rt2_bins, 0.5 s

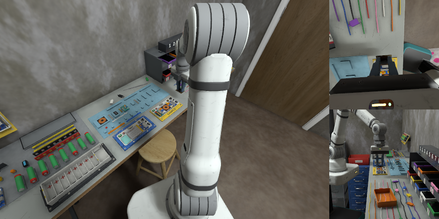R 525 -192 78, 1 -2 -100, -92 -39 0, 19. Camera -3 120 557, 63 -26 -73, -38 -92 0

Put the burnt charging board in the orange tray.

0 168 41 128 126 127 128 223
